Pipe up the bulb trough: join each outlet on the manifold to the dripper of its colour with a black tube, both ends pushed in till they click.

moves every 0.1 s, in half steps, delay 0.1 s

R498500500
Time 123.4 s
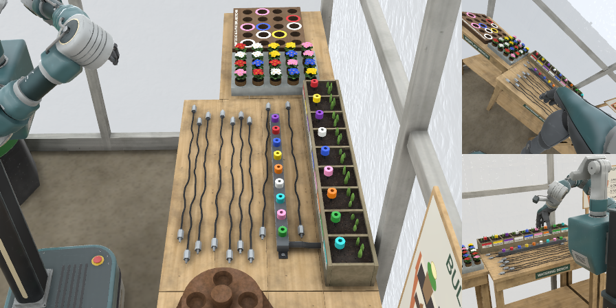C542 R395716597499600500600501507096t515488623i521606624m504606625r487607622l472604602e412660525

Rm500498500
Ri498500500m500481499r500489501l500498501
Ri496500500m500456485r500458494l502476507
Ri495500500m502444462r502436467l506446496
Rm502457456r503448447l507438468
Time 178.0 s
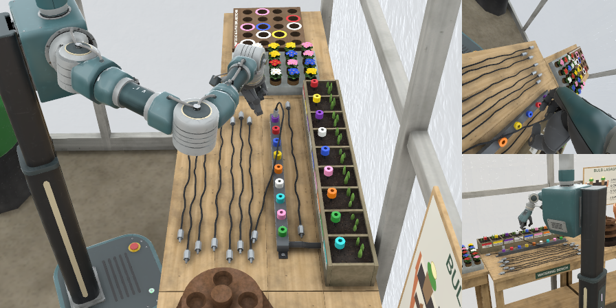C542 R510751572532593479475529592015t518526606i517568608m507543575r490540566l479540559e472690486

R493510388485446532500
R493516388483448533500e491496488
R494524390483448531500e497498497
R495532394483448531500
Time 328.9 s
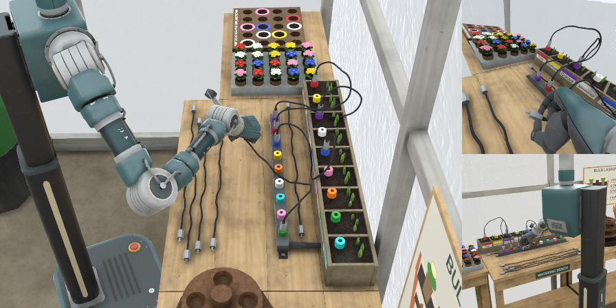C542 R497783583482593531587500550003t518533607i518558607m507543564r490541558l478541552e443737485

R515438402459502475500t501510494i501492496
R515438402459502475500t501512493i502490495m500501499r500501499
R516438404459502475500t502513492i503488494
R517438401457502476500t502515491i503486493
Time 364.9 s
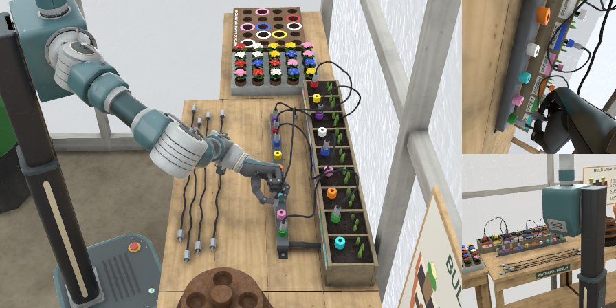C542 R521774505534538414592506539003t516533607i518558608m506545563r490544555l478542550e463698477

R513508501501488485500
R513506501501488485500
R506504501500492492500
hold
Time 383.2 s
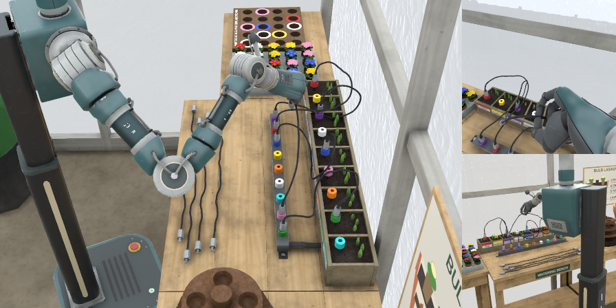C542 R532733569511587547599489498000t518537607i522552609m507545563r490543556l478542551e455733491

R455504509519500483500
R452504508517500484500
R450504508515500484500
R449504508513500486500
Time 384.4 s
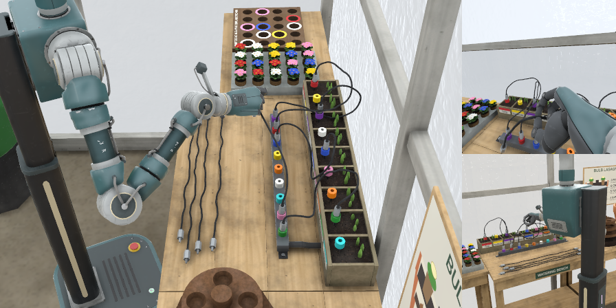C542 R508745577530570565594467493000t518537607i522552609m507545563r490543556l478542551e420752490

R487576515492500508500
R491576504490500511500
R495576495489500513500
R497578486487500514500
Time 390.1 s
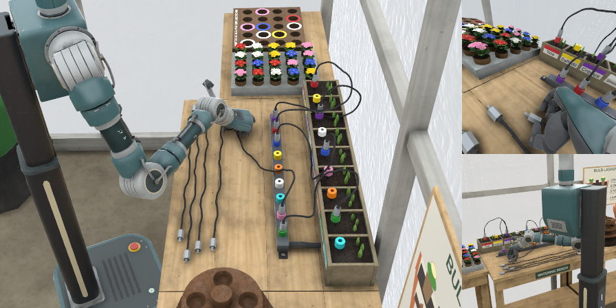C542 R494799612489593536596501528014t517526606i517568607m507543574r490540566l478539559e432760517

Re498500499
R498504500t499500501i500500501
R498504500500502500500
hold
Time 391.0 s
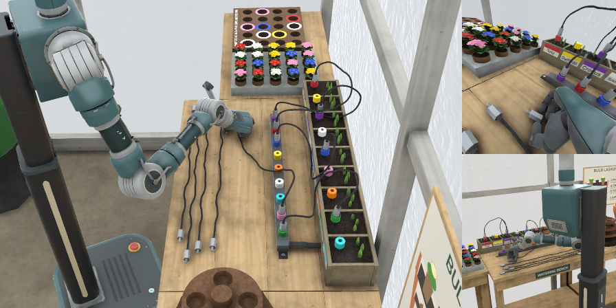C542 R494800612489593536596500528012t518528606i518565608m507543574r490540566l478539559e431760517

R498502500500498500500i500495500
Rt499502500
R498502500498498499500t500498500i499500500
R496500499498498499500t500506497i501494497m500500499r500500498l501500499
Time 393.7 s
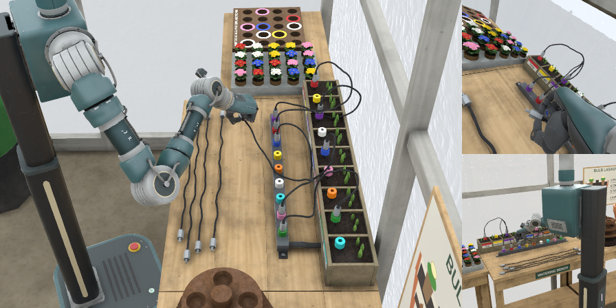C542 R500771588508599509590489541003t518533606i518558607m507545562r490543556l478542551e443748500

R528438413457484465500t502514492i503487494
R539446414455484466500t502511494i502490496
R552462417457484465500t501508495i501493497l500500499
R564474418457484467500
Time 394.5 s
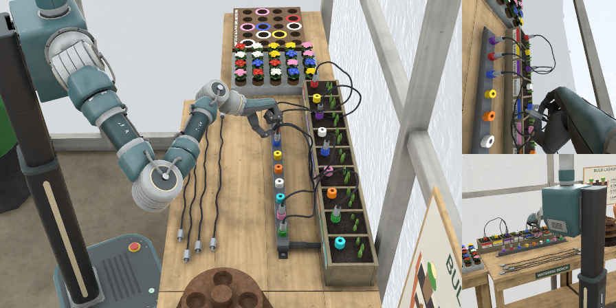C542 R525754550557572460569485571003t518533606i519558608m507545562r490543556l478542550e448724477

R577496428458484465500t502517489i503485491
R571500437459484467500t503518488i504483490
R565504453471488476500t503518489
R558510467485494487500
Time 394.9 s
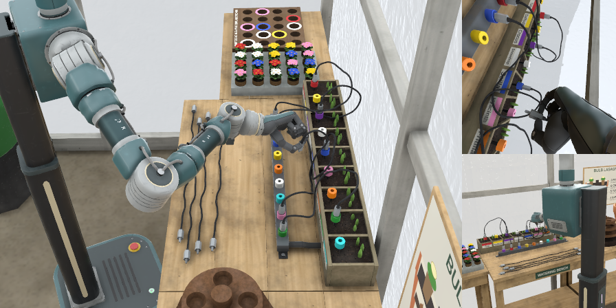C542 R542752535576542451557493582002t517534605i519558607m507545562r490543556l478542551e447717471

R550514484t503516491i503485492l501500500
R544518493t502511493i502489494l501500499
R539520499t501507496i501493497m500500499r500500499
R535520502
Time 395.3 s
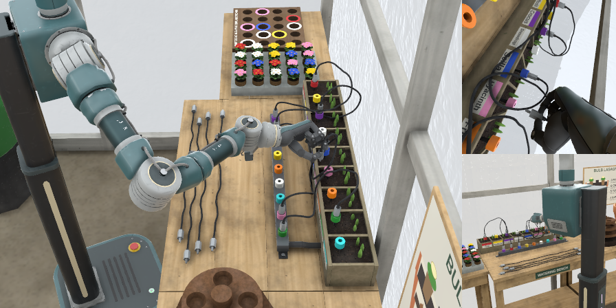C542 R554755530580534450554496584002t518534606i518558607m507545562r490543556l478542551e449720474

R521512501t501507496m499500500
Rm500500501l500500501
Rt501508496i502490496
hold
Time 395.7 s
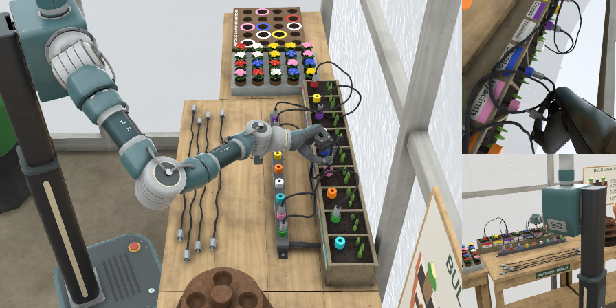C542 R559758530580534450554496584003t518534606i518559608m506545562r490543555l478542550e450722477

R499498502
hold
hold
hold
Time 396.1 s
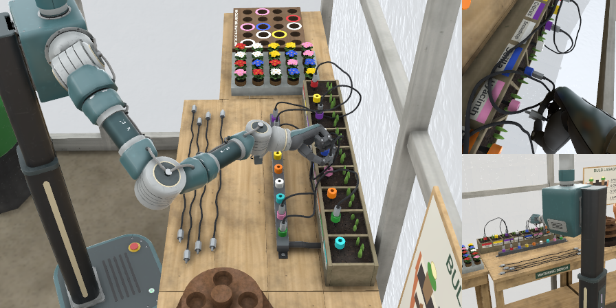C542 R559758530580534450554496584003t517533606i519558608m507545562r490543555l478542551e450723477

R491504506
R488508511
R492512510
R497510503
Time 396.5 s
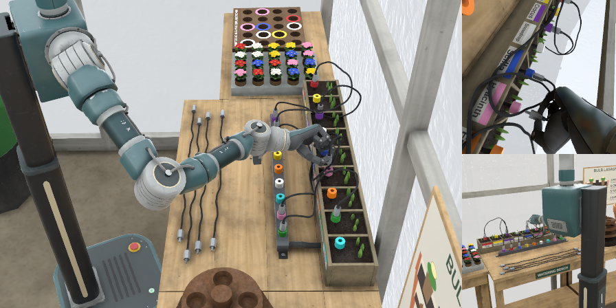C542 R558759531580534450554496584003t517533606i519558608m507545562r490543555l478542551e450723478

R503506495
R506502492
hold
R500498500
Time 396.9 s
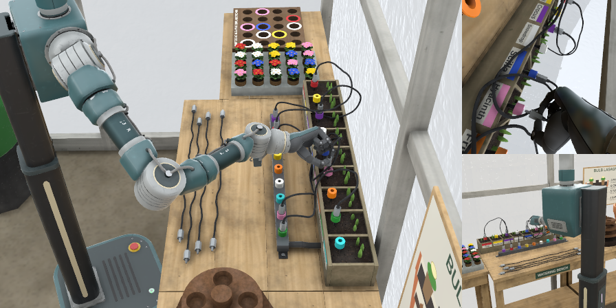C542 R559761530580534450554496584003t517533606i519558608m507545562r490543555l478542551e450724478

hold
hold
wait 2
R498496500
hold
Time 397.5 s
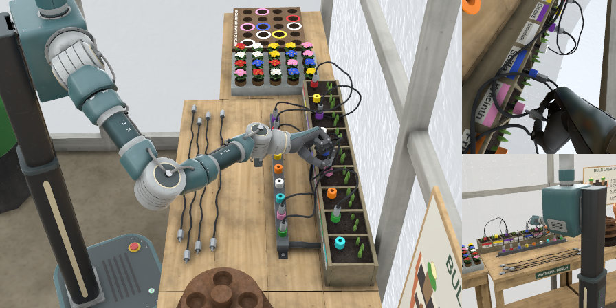C542 R559761530580534450554496584003t517533606i519558608m507545562r490543555l478542551e450724478

hold
hold
R498500500
R500504500498500500500
R498506500
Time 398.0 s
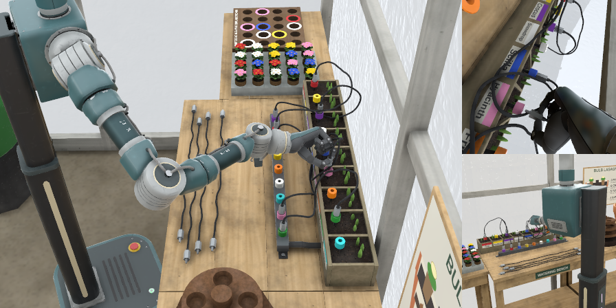C542 R559761530580534450554496584003t517533606i519558608m507545562r490543555l478542551e450724478

R498506500498500500500
R498508500
R498508500
R498508500
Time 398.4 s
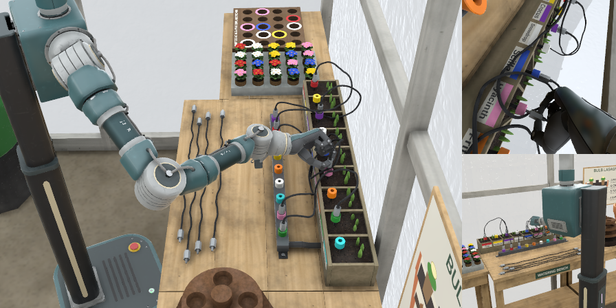C542 R559762530580534450554497584003t517533606i519558608m507545562r490543555l478542551e450725479

R498510500t503511494i502489494r500500501
Rt503513493i502487493
Rt504515492i502485492
Rt504517491i501484491
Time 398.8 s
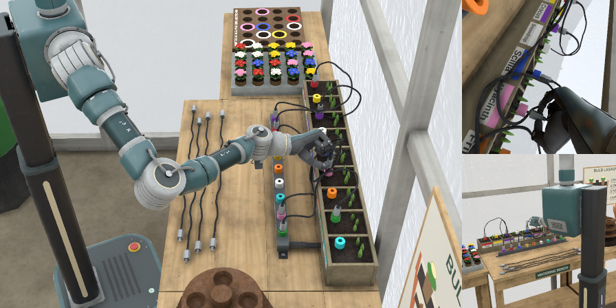C542 R559763530580534450554497584003t517534606i520558607m507545562r490543556l478542551e450725479

Rt504519489i502482490
Ri503482488
Rt505520488
Rt505519489i504482489
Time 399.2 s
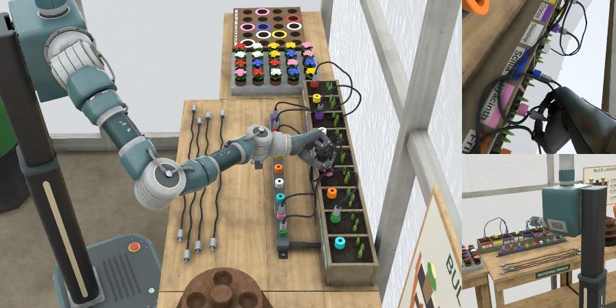C542 R559763530580534450554497584002t516534606i519558608m507545562r490543556l478542551e450725479

R496506501505500511500t505518490i503483490
R496504501514500525500t505517491i503484491
R494504501519498535500t504516491
R492506502519498536500i503485491
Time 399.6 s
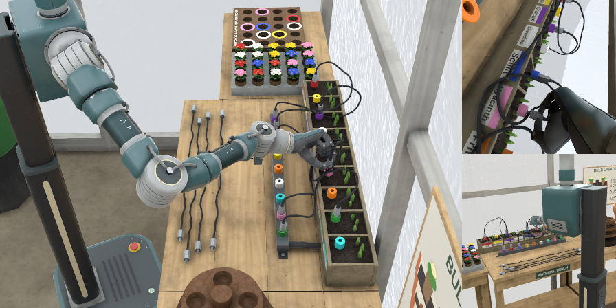C542 R559763530577542452555497584003t517534606i518558608m507545562r490543556l478542551e452722478

R493506504519498536500
R491506506519498536500
R489506505518498533500t503516491i503484491
R487508505515498527500
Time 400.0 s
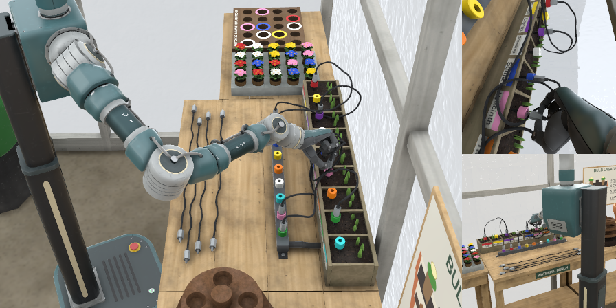C542 R559764530561568461554500584003t516534607i519558608m507545562r490543556l478542551e456713476

R489512505509498518500
R490516502504500509500
R488520503
R488524503
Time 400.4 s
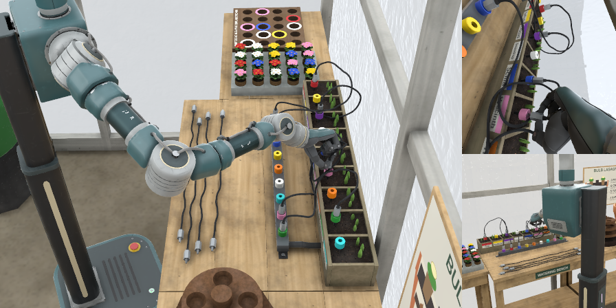C542 R558765530555576465554500584003t515534606i518558609m507545562r490543556l478542551e457710476

R490522502
hold
hold
hold
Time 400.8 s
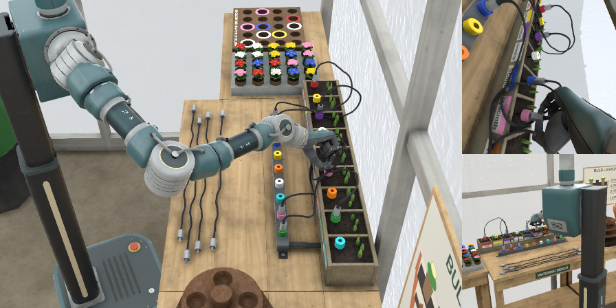C542 R558766530555576465554499584003t515534606i518558609m507545562r490543556l478542551e457711476

hold
R492520500500500500500
R490524500502500500500
R490526500
R492526500502500501500
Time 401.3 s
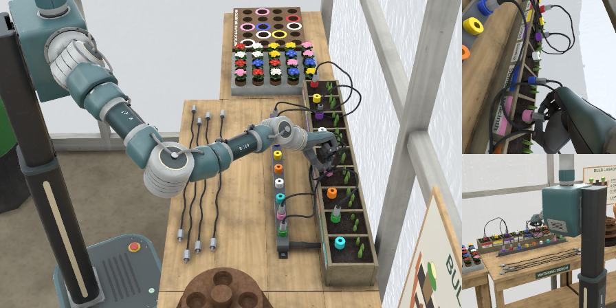C542 R558767530556576466554498584003t516534606i518558609m507545562r490543556l478542551e457711476

R492528500504500499500
R492530500504500499500
R492532500502500501500
R492534500502500501500
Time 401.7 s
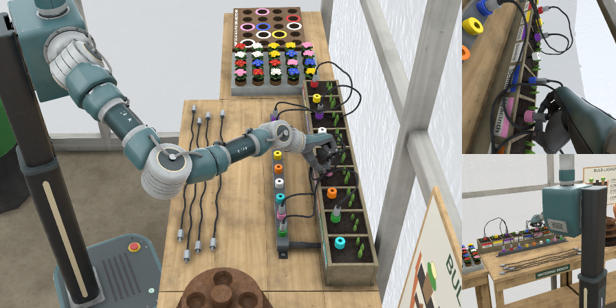C542 R558768530557576469554494584003t516534606i518559609m507546562r490543555l478542551e456712476

R492530500
hold
hold
R494514501
R496500501
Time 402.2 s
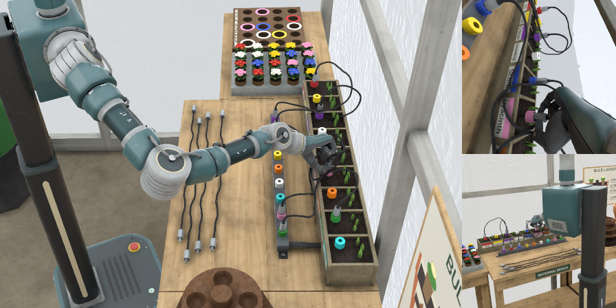C542 R558768530558576470554492584003t515534606i518559609m507546562r490543555l478542551e455713475

R498494500
R496492501
R494492501
Rt502515491
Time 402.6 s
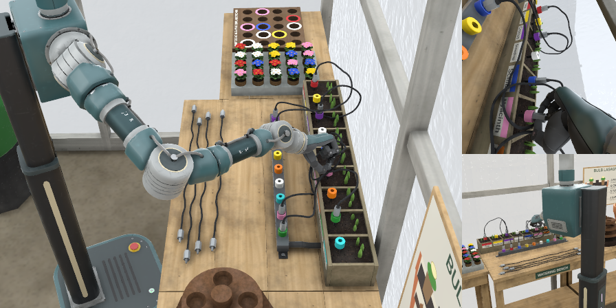C542 R558768530557577469554494584003t517533607i518558609m507545562r490543556l478542551e456712475

R495492503t503517490i504483489
hold
R495492503t502517490
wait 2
Rt502515491i503485490m500499501
Rt501507495i501494494m500499505r500499502l501499503
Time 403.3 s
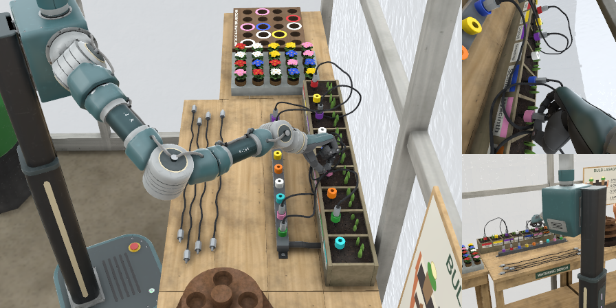C542 R558768530557576469554494584003t517533607i518558609m507545562r490543556l478542551e456712475

Rt500497499i499506498m500498508r500498506l501498507
R495492503t500493499i499510498m500500506r500497509l500498505
Rt500492500i499510499m499500508r500498509l500499503
Rm499500506r499499507l500500502
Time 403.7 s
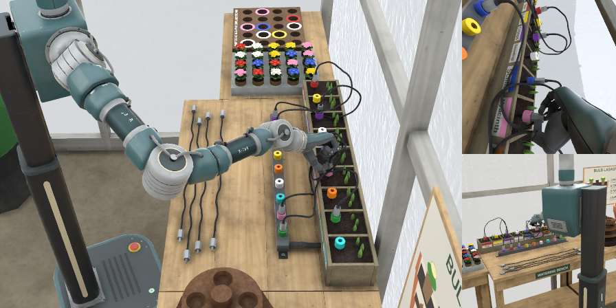C542 R558767531557576469554493584007t517531606i518562607m507543569r490541561l478540556e456711475

Rt500498500i500502500r499500505
Ri500499500
R494496501t500501500l501500501
R487488505
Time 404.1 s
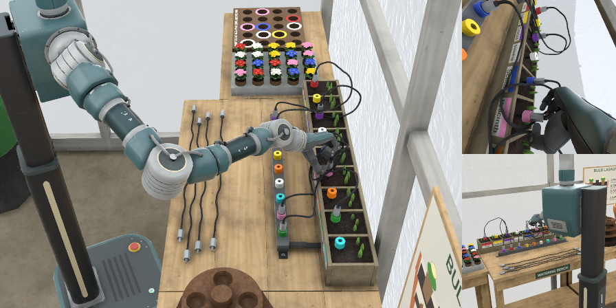C542 R558767530557576469554493584015t517526606i517569608m506543574r490540567l478540558e456711475

R483482508
R482478509r501500500l500500501
R472470513r501500498
R456458523e491476482
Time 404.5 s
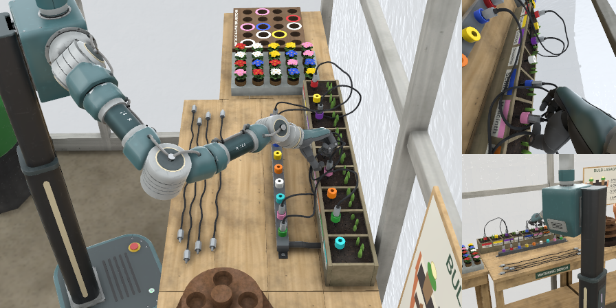C542 R555764532557576469554493584014t517526606i517568608m506543575r490540568l479540559e455710474

R444450530r500500498
R436446532
R447458525
R473478515
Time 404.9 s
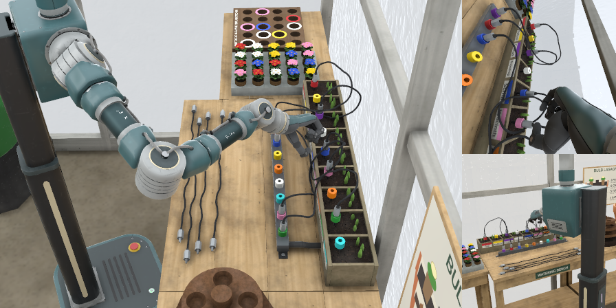C542 R547756536557576470554493584014t517527606i517568608m506543575r490540566l479540560e453705470

R493494506
hold
hold
R461492477492480510500
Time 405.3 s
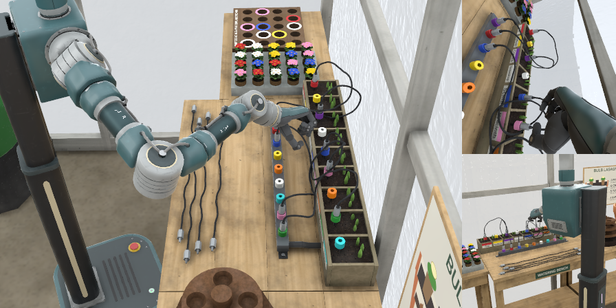C542 R542751539557576469554493584014t517527606i517568608m506543575r490540566l479540560e452704469

R426484452485458522500
R411480437482450529500
R412488441482450529500
R414498445482448529500
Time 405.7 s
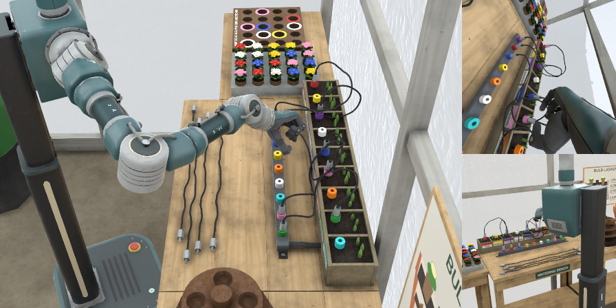C542 R530749531553581475534507594014t517527606i517568608m506543575r490540566l479540560e445690461

R417508446481448531500
R419512448481448531500
R422512451483448531500
R425514453482448529500
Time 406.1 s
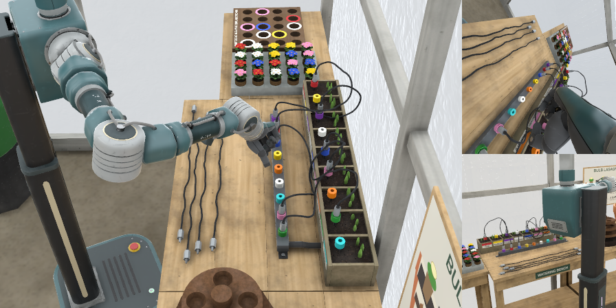C542 R513751519542589481495523597014t517527606i517568608m506543575r490540566l479540560e437678456

R429520456482448529500
R439530459481450531500
R446540466481450531500
R454546470481450531500
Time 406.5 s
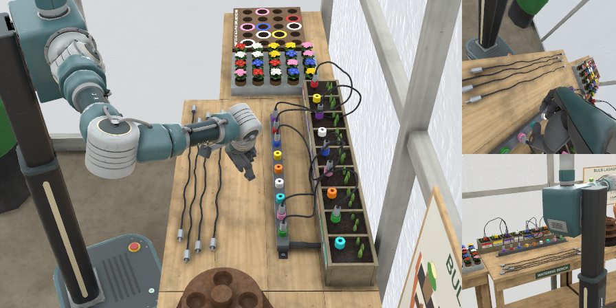C542 R499755510529594483456529585014t517527606i517568608m506543575r490540566l479540560e435676456

R458548473480448529500
R463546476480448529500
R464546480480450529500
R469544483480450529500
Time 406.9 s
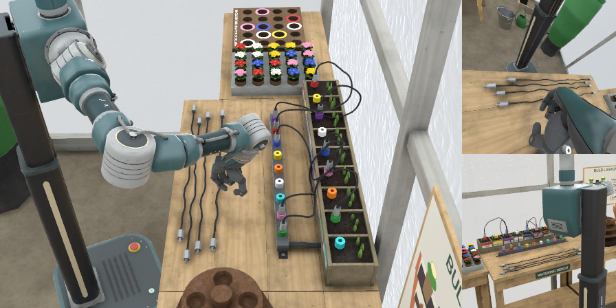C542 R490765504516597479423525559014t517527606i517568608m506543575r490540566l479540560e442686459

R471544484480450529500
R476542485480450529500
R476540487482452527500e531550534
R479540491485460522500
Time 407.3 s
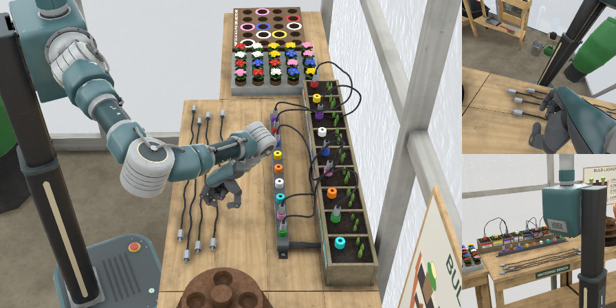C542 R483774500504595470404511524014t517527606i517568608m506543575r490540566l479540560e449699465

R484538492489472515500
R484538492494486508500
R484534492
R488522495
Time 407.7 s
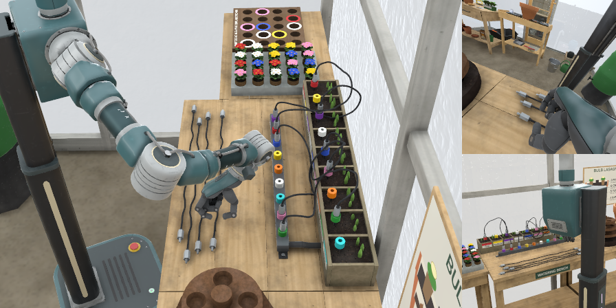C542 R480782498499593463400500503014t517527606i517568608m506543575r490540566l479540560e452706469

hold
R498500500500500500500
hold
R498500500500502500500
R494514493500516500500
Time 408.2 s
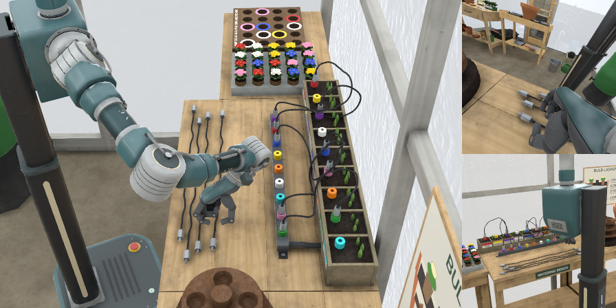C542 R479785497499593463400500502014t517527606i517568608m506543575r490540566l479540560e452707469

R490528484500532500500
R488536478500538500500
R491536480500538500500
R493536487500526500500
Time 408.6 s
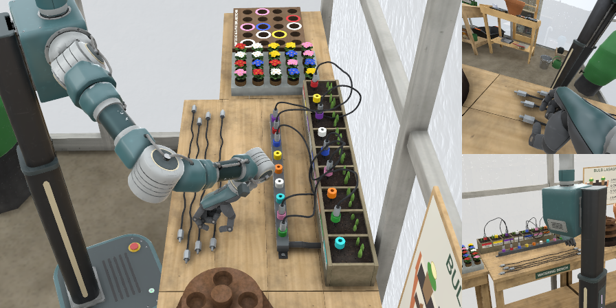C542 R477790494492593463402500520014t517527606i517568608m506543575r490540566l479540560e450707469

R495536495501514498500
R496532501
R498526500500500500500
R498516500
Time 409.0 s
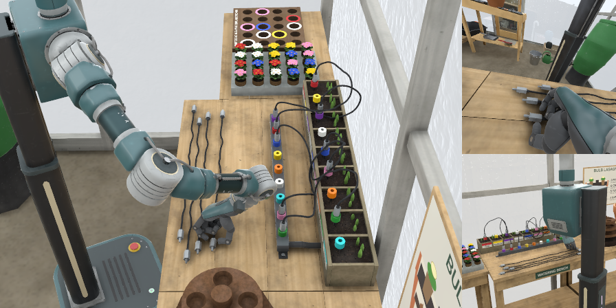C542 R476798492488593465406500533014t517527606i517568608m506543575r490540566l479540560e450710469

hold
hold
Rt500504501i500496501
R498506500
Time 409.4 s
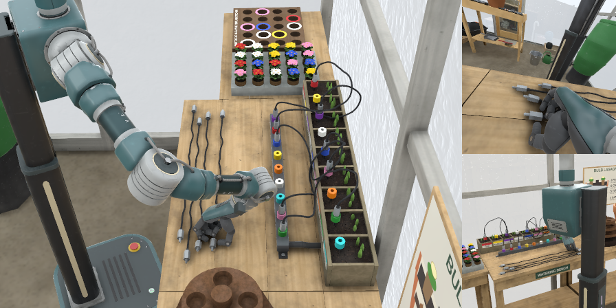C542 R476799492487593465406500533014t518527606i517568607m506543575r490540566l479540560e450711470

R498506500500498498500
Ri500495500
R496506499500498500500t499502500
R496504499500498500500i500495500
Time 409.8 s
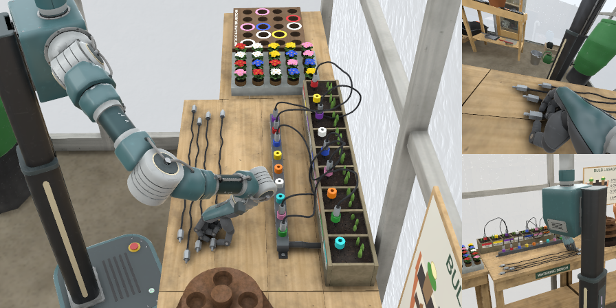C542 R476799492488593465405500532009t518530606i518564607m506543575r490540566l479540560e450711470

R496504501t499502501i500496501
R496502501500498500500t499503501i500496501
R496492501t500502499i501498499m500500499
R496478501t501509495i502491495m500500497r500500498l500500498
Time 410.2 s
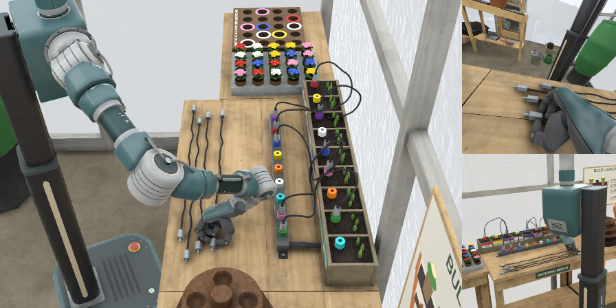C542 R476799492488593465405500531006t518531607i518561608m506543574r490540566l479540560e450711470

R498458511t501516491i503485490r500500497
R499442521t501511495i502490495m501500497r500500497l501500497
R498438527t500508497i500494499m501500497r500500497
R498440525498498500500m500500497r500500497l501501498
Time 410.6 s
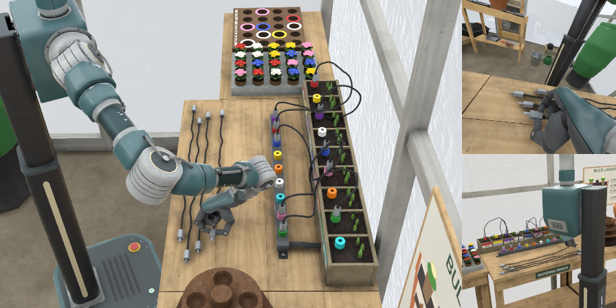C542 R476792494489593465405500531003t518533605i520559606m506543571r490540564l479540558e450707468

R498462517m500500497r500500497l500500498
R499486506500500500500t501509495i501492497m500500497r500500497l500500498
hold
Rm500500497r500501497l500501498
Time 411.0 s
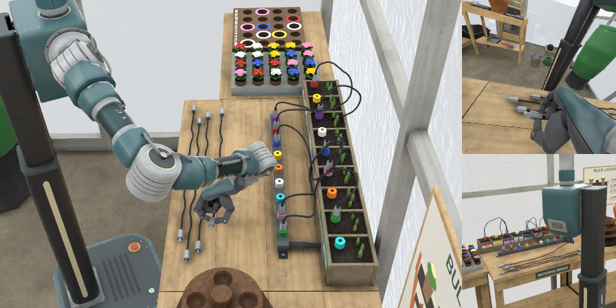C542 R477784497489593465405500530003t518534606i518559607m507543567r490540560l479540555e450705468

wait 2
Rm500501498r499501498l500501498
R496500501
hold
Rm500501499r500502499
hold
